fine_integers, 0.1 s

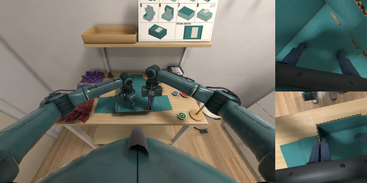R 449 -80 66, -24 -1 -97, -4 100 0, 3. L 497 59 15, 1 -1 -100, 80 60 0, 83. Base. Head 0 46. Camera 107 0 528, 70 0 -72, 0 -100 0
44904,-8022,6595,555,-28989,130,254,49742,5887,1487,13936,27989,-63,8317,0,0,0,-6,7994

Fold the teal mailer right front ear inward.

46283,-8069,5471,390,-27421,183,361,49370,6037,195,14197,27971,81,8356,-17,-17,-1,-15,7987
